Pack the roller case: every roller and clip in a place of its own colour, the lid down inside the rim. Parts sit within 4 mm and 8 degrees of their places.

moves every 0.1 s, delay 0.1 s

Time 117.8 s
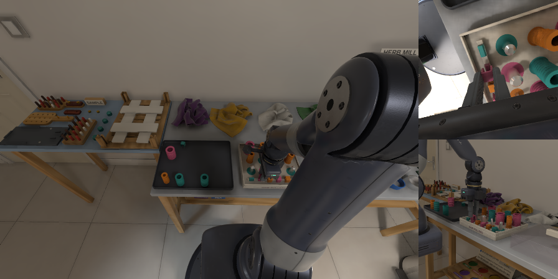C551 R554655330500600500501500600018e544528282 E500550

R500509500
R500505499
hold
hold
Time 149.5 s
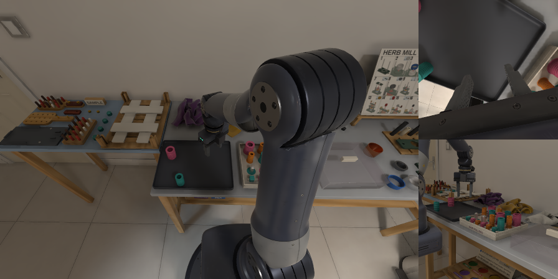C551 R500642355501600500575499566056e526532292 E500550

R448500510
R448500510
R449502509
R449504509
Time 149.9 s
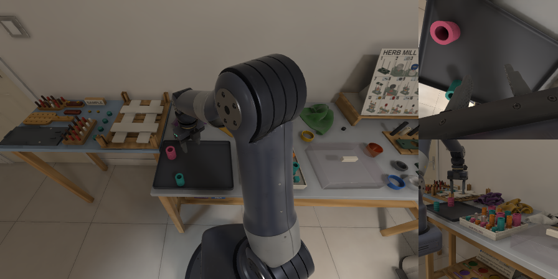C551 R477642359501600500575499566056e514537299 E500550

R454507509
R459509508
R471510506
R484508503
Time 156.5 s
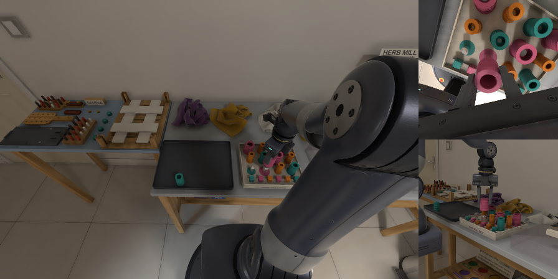C551 R560639341499600501575500566039e544526277 E500550

R501516499
R500520499
R500520500
R500520500
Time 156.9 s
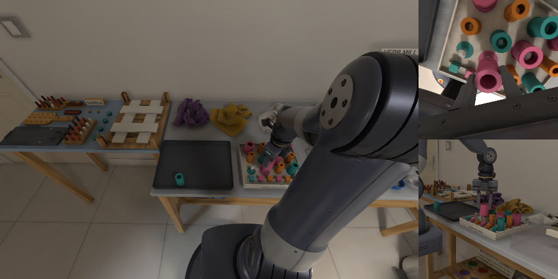C551 R560647341499600501575500566039e545528283 E500550

R500518500
R500516500
R500513500
R501507500
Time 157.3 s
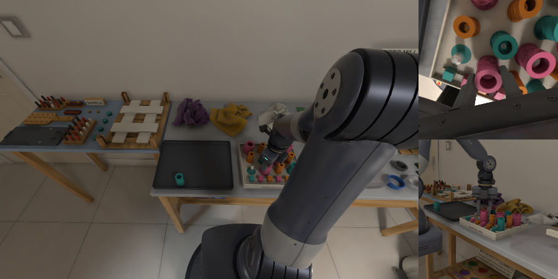C551 R560654341499600501575500566039e547530289 E500550

hold
hold
R500500500
hold
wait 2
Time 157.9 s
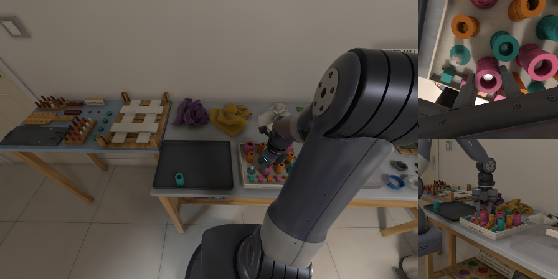C551 R560654341500600501575500566039e547530289 E500550

R500500500500500500510
R500500500500500500509
hold
hold
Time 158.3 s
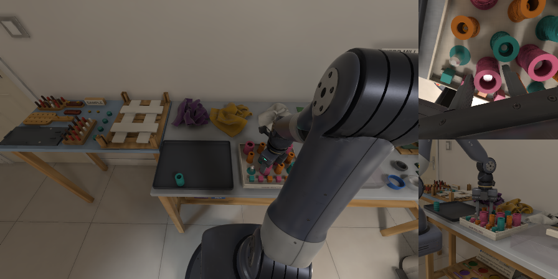C551 R560655341500600501575500567048e547530289 E500550

R501496499
R501488499
R497480499
R489475498
R477475497
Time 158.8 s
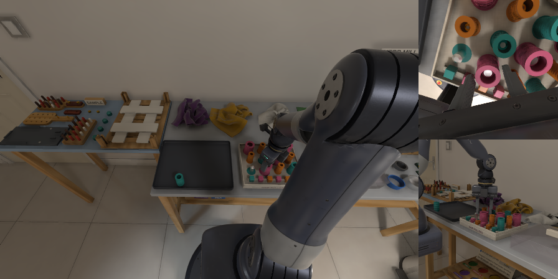C551 R559649341500600501575500566048e545528283 E500550

R461483495
R450492493
R446497493
R446499493
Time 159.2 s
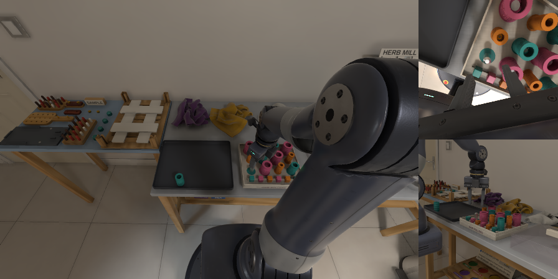C551 R542642339500600501575499567048e539526276 E500550

R445500493
R444500492
R444500492
R445501493
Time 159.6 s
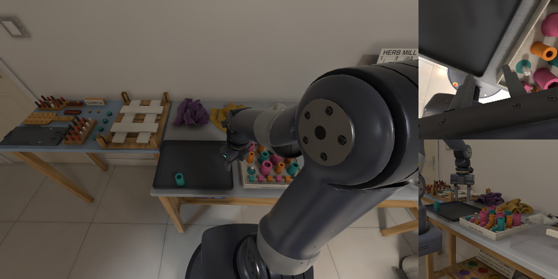C551 R518642336500600501575499567048e534526276 E500550

R446501494
R446501493
R445502493
R445505494500500500500
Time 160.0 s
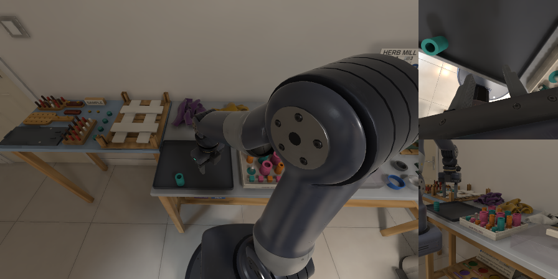C551 R494642333500600501575500567048e526528279 E500550

R449508494
R457511495500500501500
R472511496
R485508498
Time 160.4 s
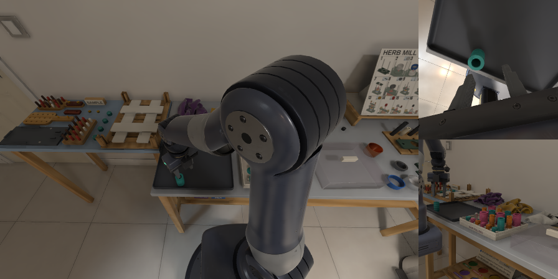C551 R474646330500600501575499566048e516531284 E500550

R494504499
hold
hold
hold
hold
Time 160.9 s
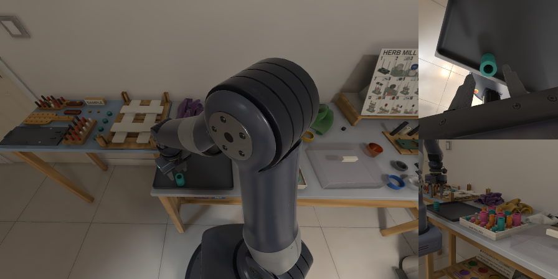C551 R471648330500600501575500566048e515532285 E500550

hold
R502499500
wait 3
R501507500
R501514500
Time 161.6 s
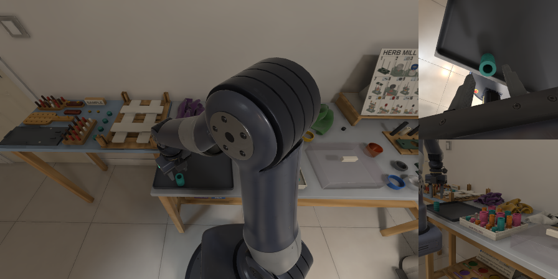C551 R472648330500600501575500566048e515532285 E500550

R501521499
R501523499
R501519500
R501511500500500500478
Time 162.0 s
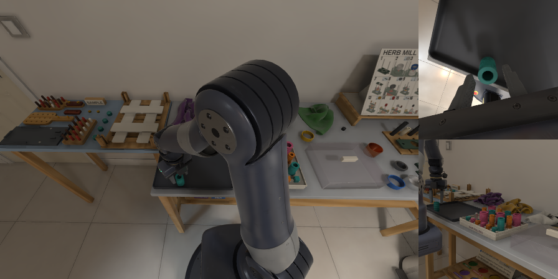C551 R472657330500600500575500566048e510535290 E500550

R501505500
hold
hold
hold
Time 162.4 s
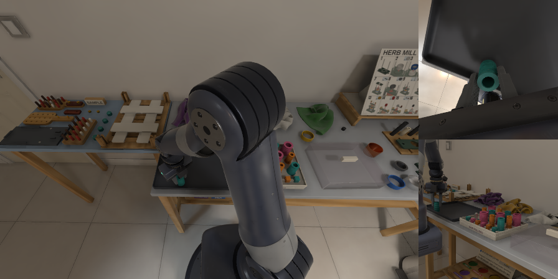C551 R472659330500600500575500566031e509535290 E500550

R501491499
R501481499500500500494
R500467500
R503457500
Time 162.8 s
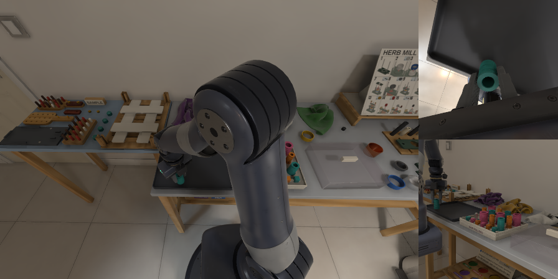C551 R472651330500600500575500566031e513533286 E500550

R514457502
R527465504
R540478505
R548489506
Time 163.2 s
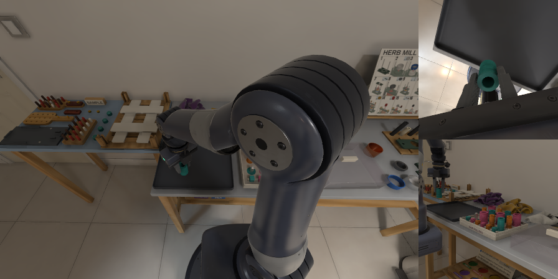C551 R482636331500600500575500567031e525528278 E500550

R552496507
R553499508
R553500508
R552500508
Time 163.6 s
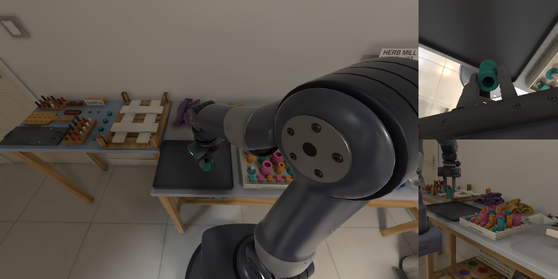C551 R504635335499600500575500566031e533526273 E500550

R553500507
R553501507
R553501508
R552502508
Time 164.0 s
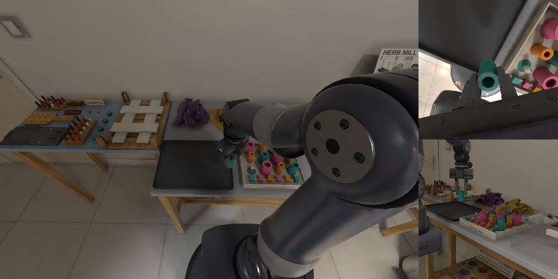C551 R526636338499600500575500566031e538525272 E500550

R549504507500500500500
R544506506
R532506505
R520506504
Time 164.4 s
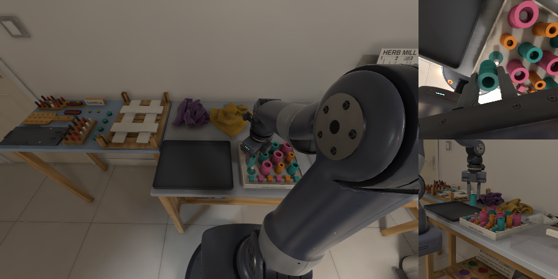C551 R544638341499600500575501566031e540526275 E500550

R509503502
R503501500
hold
hold
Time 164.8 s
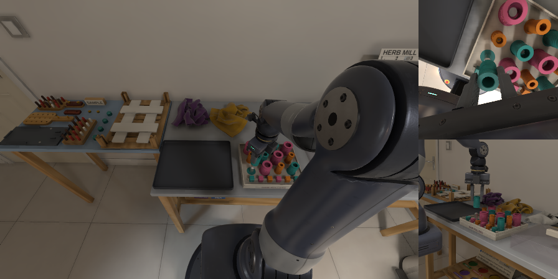C551 R547639341500600500575500566031e541526276 E500550

hold
hold
R500500500
R499500500
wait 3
R500508499
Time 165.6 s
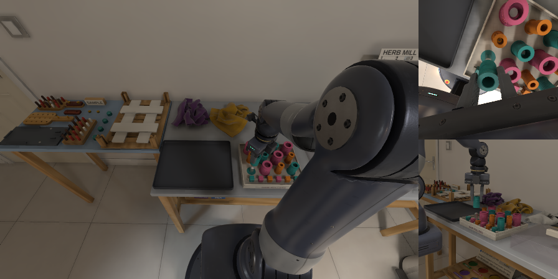C551 R546639341500600500575500566031e541526276 E500550

R500517499
R500521500
R500520500501500500500
R500519500
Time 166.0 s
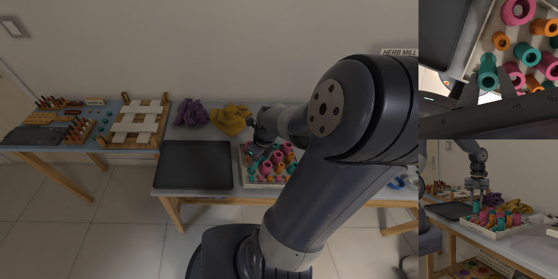C551 R546647341500600501575500566031e541527282 E500550

R501518499
R501516500
R500513500
R500507499
